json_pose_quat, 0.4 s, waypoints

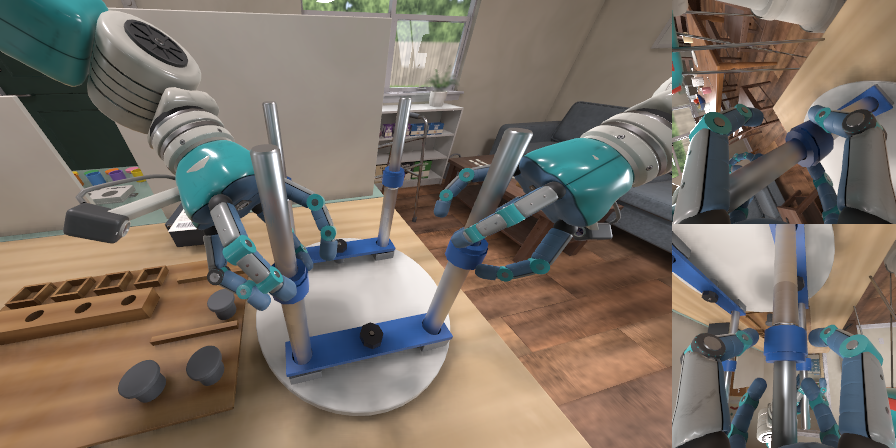R 334 -178 1014, 11 74 -67, -64 56 52, 62, tips 0 -40 123, 39 0 123, 0 35 122, -35 0 122. L 306 6 1016, -53 -54 -66, -18 83 -53, 60, tips 0 39 123, 35 0 122, 0 -34 122, -43 0 123. Base. Head -8 36. Camera 163 -12 1171, 80 -11 -59, -14 -99 0
{"right": {"position": [0.334, -0.178, 1.014], "rotation": [0.184, -0.290, 0.865, 0.365], "gripper": 0.062, "thumb": [0.000, -0.040, 0.123], "index": [0.039, 0.000, 0.123], "middle": [0.000, 0.035, 0.122], "ring": [-0.035, 0.000, 0.122]}, "left": {"position": [0.306, 0.006, 1.016], "rotation": [0.293, 0.002, -0.910, 0.294], "gripper": 0.060, "thumb": [0.000, 0.039, 0.123], "index": [0.035, 0.000, 0.122], "middle": [0.000, -0.034, 0.122], "ring": [-0.043, 0.000, 0.123]}, "base": [0.000, 0.000, 0.000], "head": [-0.138, 0.629]}

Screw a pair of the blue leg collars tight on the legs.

{"right": {"position": [0.328, -0.178, 1.015], "rotation": [0.105, -0.465, 0.783, 0.401], "gripper": 0.063, "thumb": [0.000, -0.039, 0.123], "index": [0.038, 0.000, 0.123], "middle": [0.000, 0.038, 0.122], "ring": [-0.038, 0.000, 0.122]}, "left": {"position": [0.310, 0.002, 1.017], "rotation": [0.224, 0.200, -0.886, 0.354], "gripper": 0.063, "thumb": [0.000, 0.038, 0.123], "index": [0.039, 0.000, 0.123], "middle": [0.000, -0.038, 0.123], "ring": [-0.039, 0.000, 0.123]}}
